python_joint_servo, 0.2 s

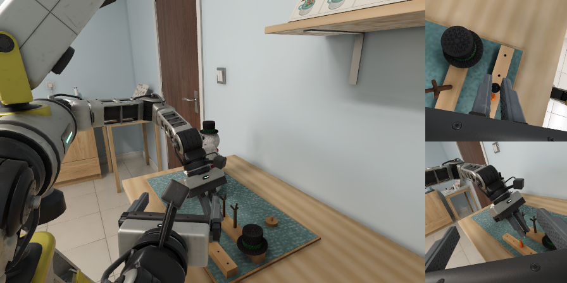R joints -19 24 37 143 -67 76 -41, 285 -179 270, 41 91 -7, 91 -41 -5, 110. L joints 87 26 -98 110 -104 54 10, 404 -42 115, 16 -45 -88, -97 -23 -6, 13. Torso joints 385. Base. Camera 205 -544 498, 35 89 -31, 93 -37 -2
right.servo_j([-0.333, 0.415, 0.645, 2.503, -1.164, 1.318, -0.721])
right.gripper.move(0.110)
left.servo_j([1.517, 0.451, -1.716, 1.921, -1.819, 0.947, 0.180])
left.gripper.move(0.013)
torso.move(0.385)
base.move(0.000, 0.000, 0.000)

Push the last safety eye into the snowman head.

left.servo_j([1.638, 0.518, -1.706, 1.940, -1.624, 1.092, -0.206])
left.gripper.move(0.000)
